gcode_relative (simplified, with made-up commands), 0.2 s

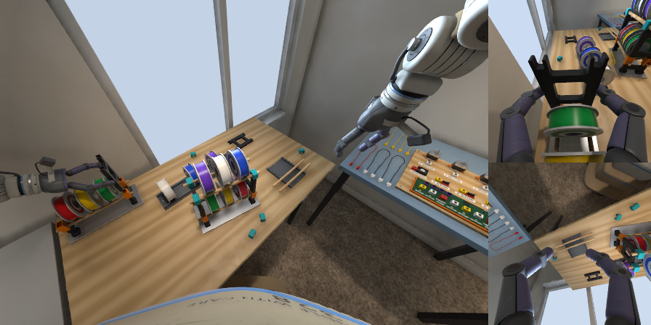R 417 -270 1107, 17 0 -99, -28 96 -5, 52, tips 0 -34 146, 0 34 147. L 437 499 946, 59 -68 -44, -75 -66 0, 81, tips 0 50 146, 0 -48 146. Base. Camera 98 5 1400, 67 2 -74, 3 -100 0

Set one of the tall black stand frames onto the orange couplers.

T1 G91 G1 X0.0 Y0.0 Z0.0 A0.0 B0.0 C0.0 S51.9
T2 G91 G1 X-0.5 Y-0.1 Z-1.3 A0.0 B0.0 C0.0 S66.1
